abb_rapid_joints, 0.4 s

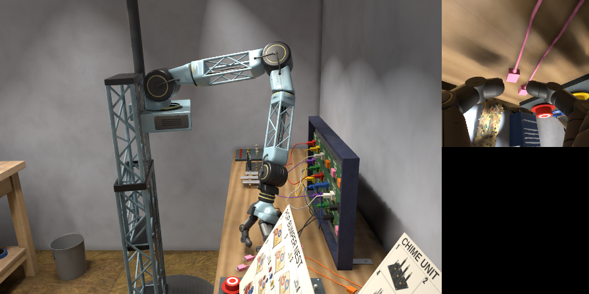R joints 14 76 -33 109 45 12 -13, 367 -453 39, -33 -28 -90, 54 -84 7, 30, tips 0 -27 158, 30 125 157, 0 25 160, -30 125 157. Torso joints 809. Base. Camera 187 -1568 753, 7 96 -28, 100 -9 -5
MoveAbsJ [14.0,76.3,-32.9,109.0,45.1,12.1,-12.8], vmax, fine, tool0;
g_MoveTo 29.5;
Set_thumb [0.0,-27.5,157.9];
Set_index [30.3,125.0,156.6];
Set_middle [0.0,25.4,159.7];
Set_ring [-30.3,124.8,156.9];
Set_torso [808.6];
Set_base [0.0,0.0,0.0];

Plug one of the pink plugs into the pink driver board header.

MoveAbsJ [16.1,77.1,-31.4,108.2,44.8,10.6,-13.9], vmax, fine, tool0;
g_MoveTo 29.9;
Set_thumb [0.0,-27.3,157.9];
Set_index [30.3,125.5,156.1];
Set_middle [0.0,25.6,159.6];
Set_ring [-30.3,124.7,156.9];
